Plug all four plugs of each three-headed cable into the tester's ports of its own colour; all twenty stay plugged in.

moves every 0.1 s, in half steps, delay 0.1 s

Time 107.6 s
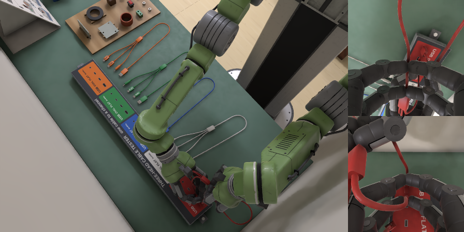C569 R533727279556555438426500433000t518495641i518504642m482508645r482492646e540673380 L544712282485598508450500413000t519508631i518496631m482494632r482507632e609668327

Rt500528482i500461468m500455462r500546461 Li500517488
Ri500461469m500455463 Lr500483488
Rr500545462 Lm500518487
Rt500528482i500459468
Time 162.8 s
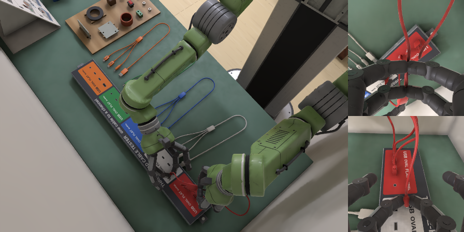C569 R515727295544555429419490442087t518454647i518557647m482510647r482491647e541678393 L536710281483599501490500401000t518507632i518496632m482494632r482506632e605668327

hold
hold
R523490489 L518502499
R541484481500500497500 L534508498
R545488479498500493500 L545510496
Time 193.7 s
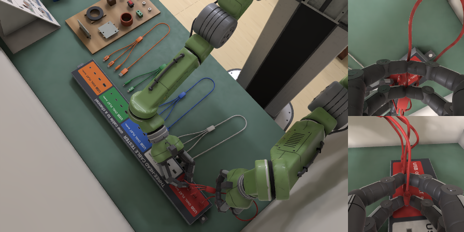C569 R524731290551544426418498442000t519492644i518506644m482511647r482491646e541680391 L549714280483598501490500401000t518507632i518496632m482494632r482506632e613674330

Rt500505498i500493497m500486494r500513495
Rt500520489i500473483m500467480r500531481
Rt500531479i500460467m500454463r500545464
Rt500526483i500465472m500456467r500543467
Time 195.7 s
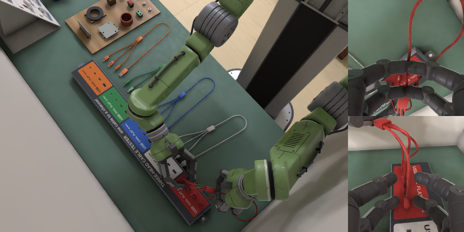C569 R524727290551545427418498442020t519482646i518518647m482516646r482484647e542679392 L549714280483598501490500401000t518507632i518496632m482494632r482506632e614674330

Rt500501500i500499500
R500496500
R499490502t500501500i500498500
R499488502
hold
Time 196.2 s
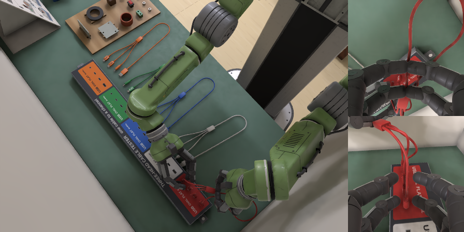C569 R523726290551545427418498442017t519484647i518517647m482516646r482484647e542678392 L549714280483598501490500401000t518507632i518496632m482494632r482506632e614674330

hold
R502498501
hold
Rt500506500i500494500m500495500r500506500
R503496502
Rt500506500i500494500m500495500r500506500
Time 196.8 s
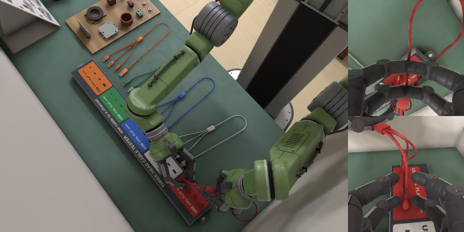C569 R523726290551545427419498442008t519488647i518512647m482513647r482487647e542678392 L549714280483598501490500401000t518507632i518496632m482494632r482506632e614674330

Rt500506500i500494500m500495500r500506500
Rt500506500i500494500m500495500r500506500
Rm500498500r500501500
Rt500510495i500484492m500484493r500517492
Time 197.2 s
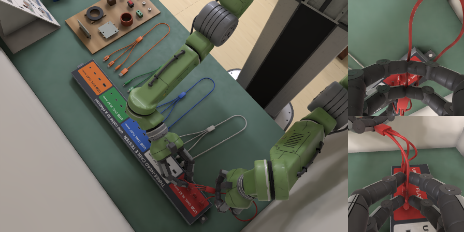C569 R523725290551545427419498442000t519494647i518507648m482510647r482491648e542678392 L549714280483598501490500401000t518507632i518496632m482494632r482506632e614674330

Rt500524485i500465477m500465478r500536477
Rt500535474i500452458m500452460r500549458
R502500501t500537470i500450452m500450454r500551452
Rt500533475i500453459m500454461r500548459
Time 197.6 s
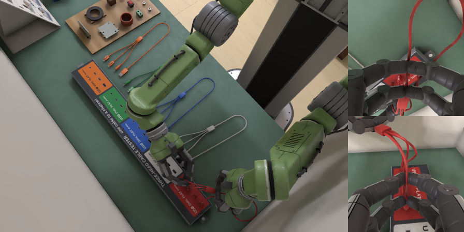C569 R523725290551545427419498442000t519496646i518505646m482506646r482494646e542678392 L549714280483598501490500401000t518507632i518496632m482494632r482506632e614674330

R502502501t500530479i500457464m500458467r500543465
Rt500532476i500453459m500455462r500546460
Rt499535472i500451453m500452456r500549454
hold
Rt500532476i500454459m500455462r500546460
R502500501t500516489i500472480m500473482r500528481
Rt500495499i500499497m500499497r500501497
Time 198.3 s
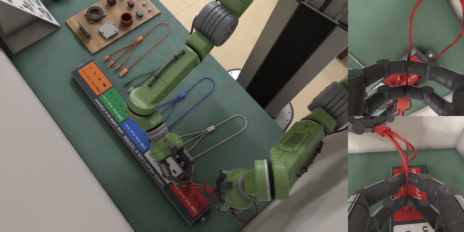C569 R523725290551545427418498442000t519496645i518505646m482506646r482494646e542678392 L549714280483598501490500401000t518507632i518496632m482494632r482506632e613674330

Rt500488501i500510500m500510501r500490500
Ri500512501m500511502r500488501
Ri500513502m500512503r500488502
R502500501t500497501i500506501m500505501r500494501
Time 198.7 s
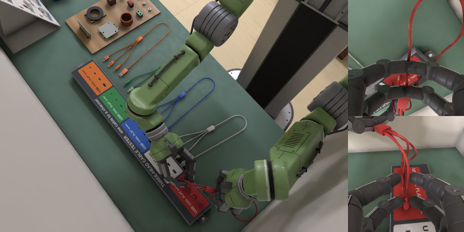C569 R523726290551545427419499442014t519485646i518515646m482516647r482484646e542678392 L548714280483598501490500401000t518507632i518496632m482494632r482506632e613674330

R502502501i500501500m500501500r500499500
R502504501m500498500r500502500
R502506501
R502506501i500499500m500499500
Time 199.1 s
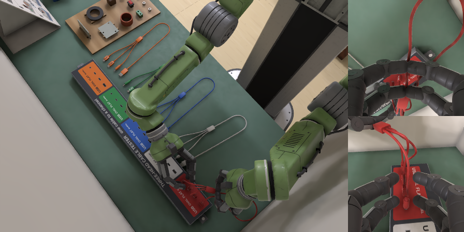C569 R523727290551545427419499442017t519484647i518517647m482516647r482484647e542678392 L549714280483598501490500401000t518507632i518496632m482494632r482506632e614674330

R502504501
hold
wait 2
Rt500505500i500495500m500494500r500505500
hold
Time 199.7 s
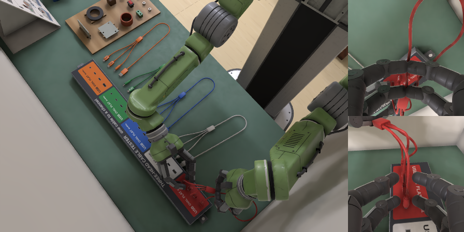C569 R523727290551545427419498442016t519484647i518516647m482516647r482484647e542679391 L549714280483598501490500401000t518507632i518496632m482494632r482506632e614674330

R503498500t500505500i500495500m500494500r500505500
Rt500505500i500495500m500494500r500506500
Rt500505500i500495500m500498499r500501500
Rt500505500i500495500m500499499
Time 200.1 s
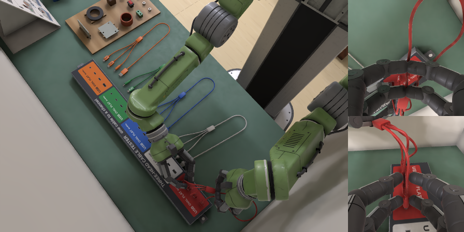C569 R524727290551545427419498442003t519491647i518510647m482511648r482489647e542679391 L549714280483598501490500401000t518507632i518496632m482494632r482506632e614674330

Rt500502500m500496499r500503499
Rt500509495i500486493m500481492r500518492
Rt500523485i500467477m500462476r500537477
Rt500527481i500462470m500457468r500543469
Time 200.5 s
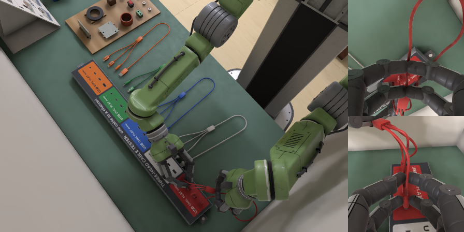C569 R524727290551545427419498442000t519495646i518506646m482509647r482490647e542679391 L549714280483598501490500401000t518507632i518496632m482494632r482506632e614674330

Rt500520487i500470480m500465477r500535478
Rt500512492i500480488m500473485r500526486
Rt500505496i500489494m500483492r500517492
Rt500498499i500500499m500492497r500507497
R502500501t500498500i500502500m500493498r500506498
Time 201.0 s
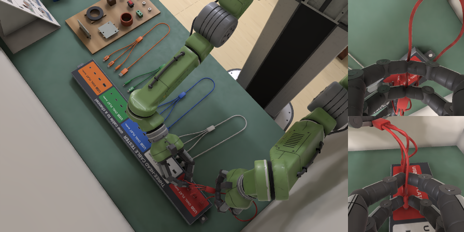C569 R524727290551545427419498442000t519494645i518505645m482509647r482490647e542679391 L549714280483598501490500401000t518507632i518496632m482494632r482506632e614674330

R503504502m500493497
R503508502
R505512504t500515492i500479488m500471484r500528485
R505516504t500529481i500461469m500455465r500545466
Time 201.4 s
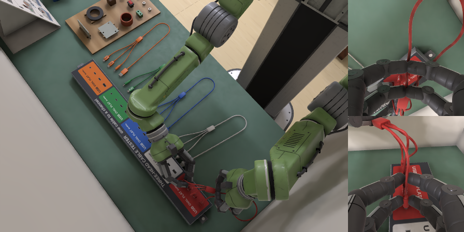C569 R524728290551545427419498442000t519492645i518507645m482510647r482489647e541679391 L549714280483598501490500401000t518507632i518496632m482494632r482506632e614674330

R505518504t500532475i500458461m500450455r500550456
R505520504t500525482i500465471m500456465r500544466
R504522505t500518487i500472480m500463475r500537475
R505524506t500520486i500469477m500460472r500540472
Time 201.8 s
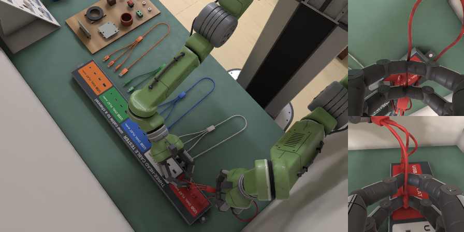C569 R524729290551545426418498442000t519496643i518505643m482508646r482490646e541679391 L549714280483598501490500401000t518507632i518496632m482494632r482506632e613674330

Rt500532474i500456458m500449451r500551452
Rr500552452
Rt500533475m500449452
Ri500456459r500551453
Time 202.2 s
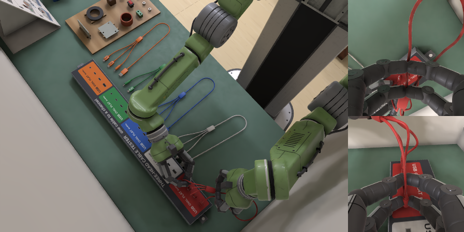C569 R524730290551545426418498442000t519496643i518505643m482508646r482491646e541679391 L549714280483598501490500401000t518507632i518496632m482494632r482506632e613674330

hold
Ri500455458
Rt500533475
hold
Ri500454458
hold
R505512504t499533475
R505508504
R503504502
R503502502t500533475
R503500502
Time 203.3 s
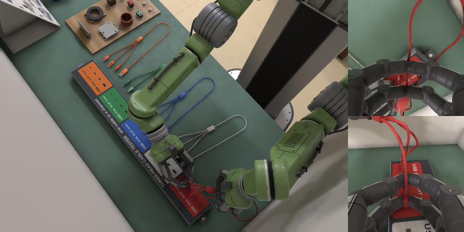C569 R524730290551545427418498442000t518497643i518505644m482508646r482491646e541679391 L549714280483598501490500401000t518507632i518496632m482494632r482506632e613674330

hold
hold
Rt500514492i500470481m500464475r500536476
Rt500479504i500510502m500501497r500498497
Rt500469504i500523506m500510498r500490498
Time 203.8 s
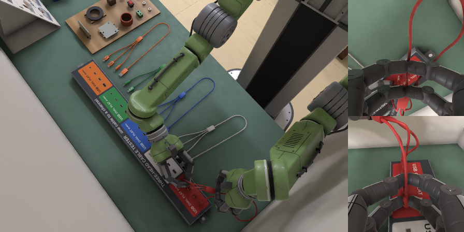C569 R524730290551545427418498442000t518496644i518505644m482509646r482491646e541679391 L549714280483598501490500401000t518507632i518496632m482494632r482506632e613674330

Rt500469504m500510498r500490498
Rt500473500i500524505m500510497r500489498
Ri500521501m500516501r500485501
Rt500491499i500519499m500511502r500490502
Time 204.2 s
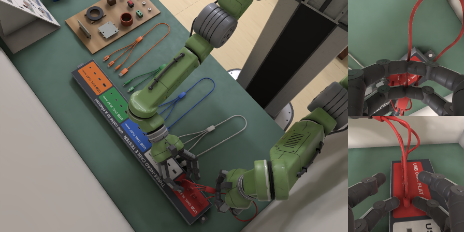C569 R524730290551545427419498442054t518460647i518529650m482519643r482480643e541679391 L549714280483598501490500401000t518507632i518496632m482494632r482506632e614674330

Ri500518498m500507503r500494503
Ri500518497
Ri500514497m500500501
hold
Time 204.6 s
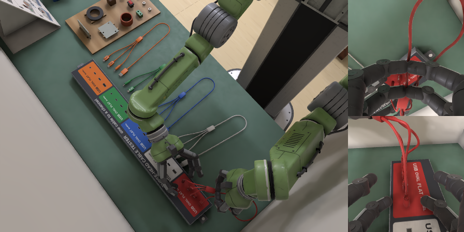C569 R524730290551545427419498442081t518454647i518551648m482528646r482472646e541679391 L549714280483598501490500401000t518507632i518496632m482494632r482506632e614674330

hold
R487488521
R475474541 L502500504500498500500
R469464559498500503500 L499500514500486500500
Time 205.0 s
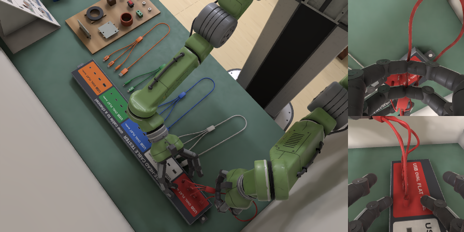C569 R522728293551545427418498442087t518454647i518557646m482528646r482472646e541679393 L549714280483598502490500400000t518507632i518496632m482494632r482506632e614674330

R473462567495498506500 L498504526500472500500
R491464566492494514500 L498508533500464500500
R513470559487492521500 L504514532500464500500
R531480552484490525500 L518524523t500473475i500536461m500538461r500464462
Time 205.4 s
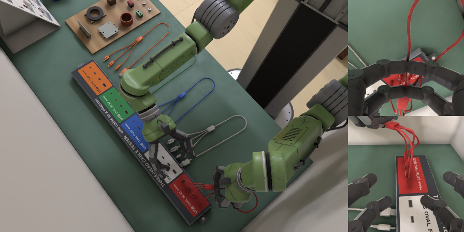C569 R518721305549546426420490441087t518454647i518557646m482528646r482472646e547680403 L548716284483598498510500400000t518507632i518496632m482494632r482506632e615678334

R536484542485490524500 L532534514500496500500
R525490523489492515500 L526526505t500476479i500533467m500535467r500467468
L512510501t500479482i500530473m500531473r500470474
R502500501 Lt500482486i500526479m500527479r500475480
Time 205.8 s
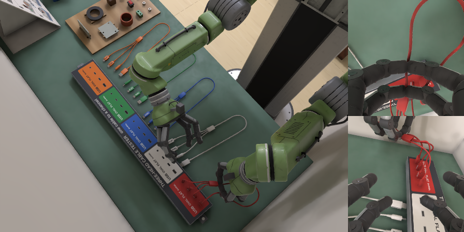C569 R523718313547546424426474438087t518454647i518557646m482528646r482472646e553681408 L552721287482598497515500401000t518507632i518496632m482494633r482506632e619681337

R499500502500500500500 Lt500483488i500524482m500526481r500476482
Lt500483487i500524481
Lm500526480
Lt500487489i500518485m500520484r500482485
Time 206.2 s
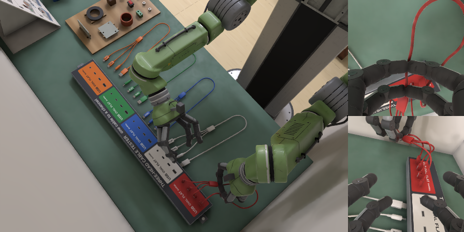C569 R523719313547545424426474438087t518454647i518557646m482528646r482472646e553681409 L552721287483598497514500401000t518507633i518496633m482494634r482506633e619681337

Lt500502497i500500494m500502493r500499494
Lt500515498i500483498m500485497r500515498
Lt500519500i500478498m500480498r500520499
Lt500517501i500478501m500478500r500522501
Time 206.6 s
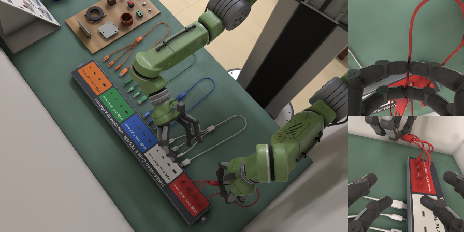C569 R523719313547545424426474438087t518454647i518557646m482528646r482472646e553681409 L552721287483598497514500401009t518515631i518490630m482488630r482512630e619681337

Lt500508500i500488500m500489500r500511500
Lt500502500i500496500m500497500r500503500
Lt500499499
hold
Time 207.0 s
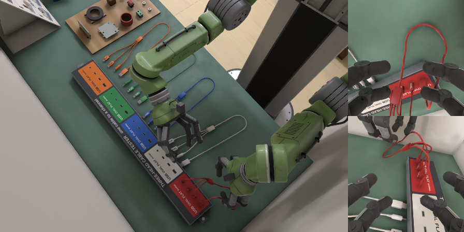C569 R523719313547545424426474438087t518454647i518557646m482528646r482472646e553681409 L552721287483598497514500401038t518527631i518474630m482473630r482527631e619681337

hold
L502484501
L502462501
L502446501
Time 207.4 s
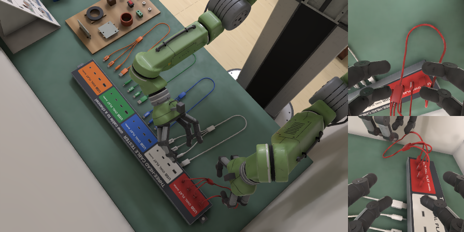C569 R523719312547545424426474438087t518454647i518557646m482528646r482472646e553681409 L552718287483598497515500401036t518526631i518474630m482474630r482526631e619680337

L502444501
L502460501
L502482501
hold
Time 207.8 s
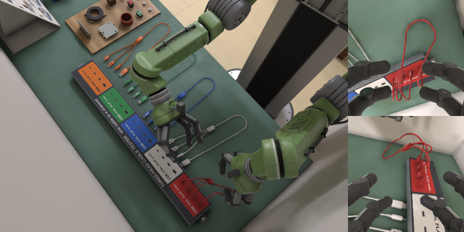C569 R523719313547545424426474438087t518454647i518557646m482528646r482472646e553681409 L552710287483598497515500401036t518526631i518474630m482474630r482526631e617676336

hold
hold
hold
hold
L521506523504486495500
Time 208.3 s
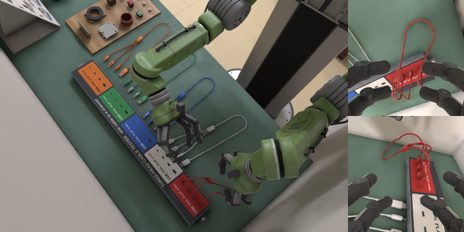C569 R523719313547545424426474438087t518454647i518557646m482528646r482472646e553681409 L552710287483598497514500401036t518526631i518474630m482474630r482526631e617676336

L537514544504470491500
L547520557505462489500
L546518556505462489500
L546520556505462489500
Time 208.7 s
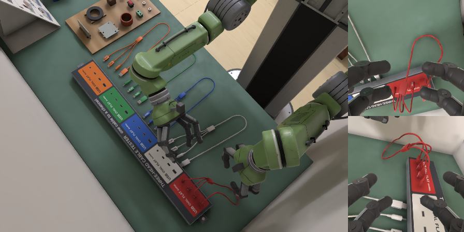C569 R523719313547545424426474438087t518454647i518557646m482528646r482472646e553681409 L559713295489599497534501406036t518526631i518474630m482474630r482526631e623679343

L544520555505462486500
L543520554505462486500
L539518551505464489500
L527512535505476494500
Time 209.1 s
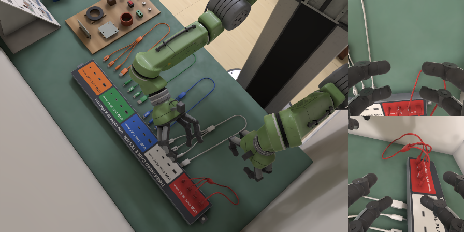C569 R523719313547545424426474438087t518454647i518557646m482528646r482472646e553681408 L568717307498600499558500419036t518526631i518474630m482474630r482526631e630681350

hold
hold
hold
hold
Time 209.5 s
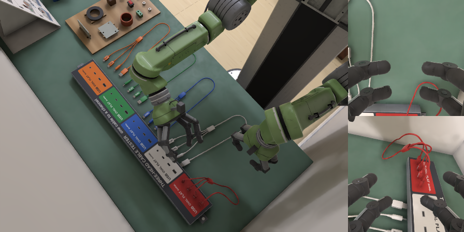C569 R523719313547545424426474438087t518454647i518557646m482528646r482472646e553681408 L570718310500600500564500423036t518526631i518474630m482474630r482526631e630681350

hold
B499496500
B496485500
B491470500
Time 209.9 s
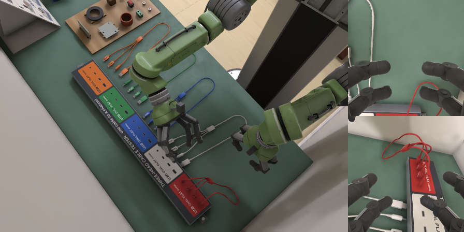C569 R523719313547546424426474438087t518454647i518557646m482528646r482472646e552681410 L570718310500600500564501423036t518526631i518474630m482474630r482526631e629681352

B489460501
B489460500
B492470500
B495485500
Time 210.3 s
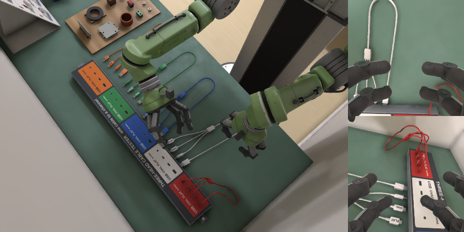C569 R512718327547545424426474438087t518454647i518557646m482528646r482472646e542681423 L559717324500600500564500423036t518526631i518474630m482474630r482526631e619681365

hold
hold
hold
hold
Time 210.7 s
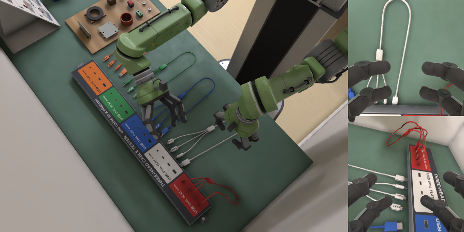C569 R513719326547546425426474438087t518454647i518557646m482528646r482472646e542681423 L560718323499600501564501423036t518526631i518474630m482474630r482526631e619681365

hold
hold
hold
hold
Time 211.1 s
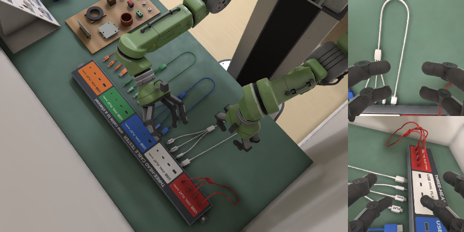C569 R511719328547545424426474438087t518454647i518557646m482528646r482472646e542681423 L559718325500600500564500423036t518526631i518474630m482474630r482526631e619681365

hold
hold
Re498498499 L486536495500510500500t500495500i500505500m500505500r500495500e491514496
L467572491500518500500
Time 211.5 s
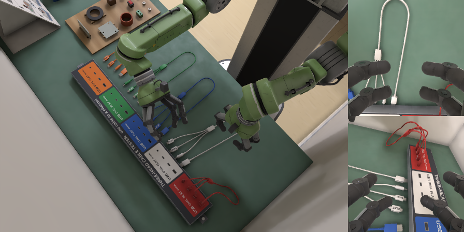C569 R512719327547546424426474438087t518454647i518557646m482528646r482472646e542681423 L559718324500600500564500423036t518526631i518474630m482474630r482526631e619682365

L459590488500522500500i500505500m500505500r500495500
L462584484499520502500t500498500i500504500m500504500r500496500
L473572490499516502500t500498500r500498500
L484558495499510502500t500502499r500498499
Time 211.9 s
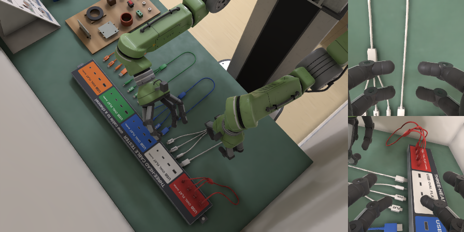C569 R511719327547545424426474438087t518454647i518557646m482528646r482472646e542681423 L551736321501600501552500414025t518521631i518480630m482480630r482520631e614688362

L494546498t500497497i500508496m500508496r500491496
L500536500t500500499i500502499m500502499r500498499
L502520501t500494498i500509496m500509496r500491496
Lt500500502i500496502m500496502r500504502
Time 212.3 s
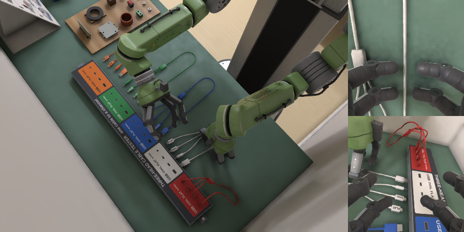C569 R512719327547545424426474438087t518454647i518557646m482528646r482472646e542681423 L550745321501600500549500413019t518519629i518484628m482485628r482515628e614691362

hold
Li500494503r500506503
Rt500503500i500497500m500502500r500498500 Lt500497500i500502501m500502501r500498501
Rt500508500i500491500 Lt500494501
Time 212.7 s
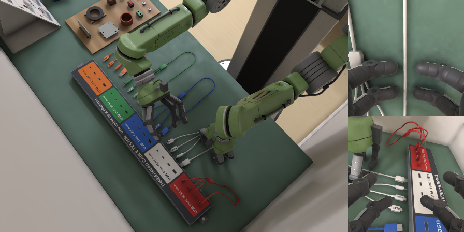C569 R512719327547545424426474438087t518454647i518557646m482528646r482472646e542681423 L549745320500600500549500413022t518519630i518481630m482482630r482518630e614691362

Rt500512500i500487500 Lt500494500i500505500r500495500
Rt500512500i500487500 Lt500495500i500505500m500505500r500495500
Rt500505500i500488500 Li500505500m500505500r500495500
Rt500505500i500488500 Lt500497500i500505500r500495500
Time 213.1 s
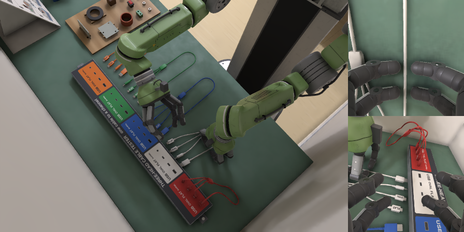C569 R512719327547545424426474438062t518467647i518544646m482530646r482470646e542681423 L550745320500600500549500413009t518512630i518487630m482487630r482512630e614691362

Ri500488500 Lt500497500i500505500m500505500r500495500
Rt500505499i500494500m500493499r500507499 Lt500497500i500505500m500505500r500495500
Rt500518494i500477494m500474492r500526492 Lt500496500i500505500m500505500r500495500
Rt501500500i500497500m500501500r500499500 Lt500496500i500505500m500505500r500495500
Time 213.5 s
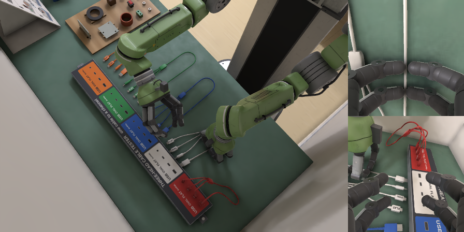C569 R512719327547545424426474438046t518471646i518533646m482527646r482473646e542681423 L549745320500600500549500413000t518509630i518493630m482492630r482507630e614691362

Rt500496501i500500501 Lt500496500i500505500m500505500r500495500
Rr500485504 Lt500495499i500506499m500506499r500494499
Lt500497499i500506499m500501499r500499499
Lt500494496i500509494m500510494r500490494
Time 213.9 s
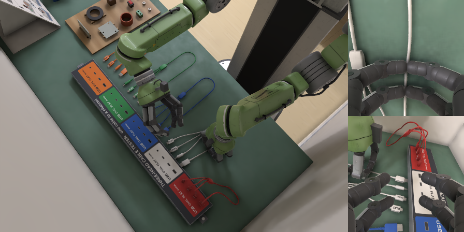C569 R512719327547545424426474438042t518471646i518529647m482529646r482472646e542681423 L549745320500600500549500413000t518507632i518494632m482493632r482506633e614691362

Lt500489492i500517488m500517488r500483488
Lt500485488i500522483m500523483r500477483
R504498498 L503498500
R517498487496498502500 L504474498500498503500
R528496476491494506500 L506444495502496507500
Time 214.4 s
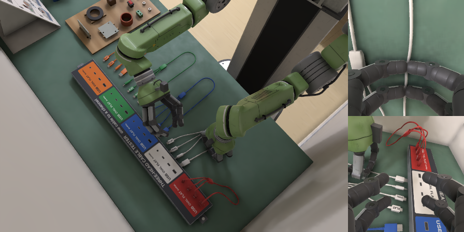C569 R512719327547545424426474438043t518471646i518530647m482530646r482470647e542681423 L550745320500600500549500413000t518507632i518495632m482493632r482506632e614690362

R535496469490492507500 L512428487505488514500
R537494467490492507500 L519428481509480522500
R538494466490494507500 L525434476511476526500
R537494467490494507500 L525436473510474527500
